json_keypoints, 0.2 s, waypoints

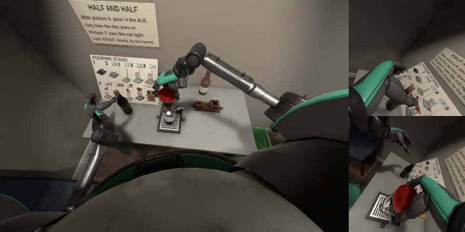R 405 -65 285, -5 -2 -100, 49 87 -4, 79, tips 15 -3 125, 24 95 127, 6 88 126, -10 42 56, -22 41 51. L 460 208 292, 90 -33 -27, -35 -94 0, 88, tips 15 5 124, 21 -98 126, 4 -98 125, -13 -98 121, -28 -97 106. Base. Head -14 60. Camera 68 -16 703, 47 -12 -87, -24 -97 0
{"right": {"points": [410.8, -63.2, 405.0, 380.4, -108.5, 287.2, 428.9, -21.8, 283.3], "thumb": [14.8, -2.8, 125.1], "index": [23.7, 95.1, 127.1], "middle": [6.4, 88.2, 125.7], "ring": [-10.0, 42.2, 56.1], "little": [-21.8, 41.4, 50.9]}, "left": {"points": [351.7, 248.2, 324.0, 441.6, 157.5, 291.9, 479.0, 259.2, 292.3], "thumb": [15.2, 4.9, 124.1], "index": [21.1, -98.3, 125.5], "middle": [3.9, -98.5, 125.2], "ring": [-12.7, -98.4, 121.4], "little": [-27.5, -97.3, 106.0]}, "base": [0.0, 0.0, 0.000], "head": [-0.240, 1.054]}

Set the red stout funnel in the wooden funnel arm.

{"right": {"points": [410.7, -63.1, 405.3, 383.7, -102.3, 287.1, 425.5, -27.7, 283.8], "thumb": [14.3, -0.8, 125.6], "index": [23.5, 93.7, 127.4], "middle": [6.4, 85.2, 125.7], "ring": [-10.4, 41.7, 56.7], "little": [-21.2, 40.9, 51.2]}, "left": {"points": [354.7, 259.6, 314.7, 440.2, 164.3, 282.6, 482.7, 265.9, 283.0], "thumb": [15.2, 5.9, 124.1], "index": [21.0, -98.8, 125.5], "middle": [4.0, -98.7, 125.2], "ring": [-12.7, -99.4, 121.4], "little": [-27.7, -98.5, 105.5]}, "head": [-0.239, 1.051]}
